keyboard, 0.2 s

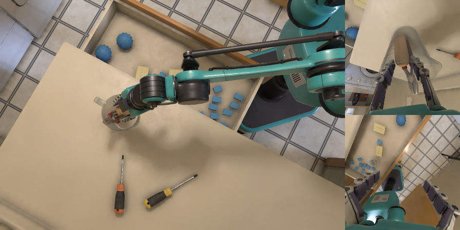R 60 817 518, 0 100 0, 5 0 100, 116. L -168 942 126, -48 87 -10, 41 13 -90, 46. Camera 1951, 0 99 12, 100 0 0

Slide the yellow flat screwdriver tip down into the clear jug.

L> r30 z8
